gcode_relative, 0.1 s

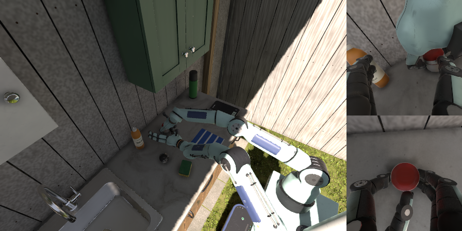R 932 -145 31, 50 -8 -86, -16 -99 0, 53, tips 0 -38 176, 15 37 178, -15 38 178. L 905 -61 92, 98 -12 -14, -17 -89 -42, 152, tips 0 95 175, 15 -91 178, -15 -91 178. Camera 329 456 1030, 46 -53 -72, -80 -60 -7

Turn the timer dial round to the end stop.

T1 G91 G1 X0.0 Y0.0 Z0.0 A0.0 B0.0 C0.0 S38.0
T2 G91 G1 X2.5 Y5.1 Z-0.7
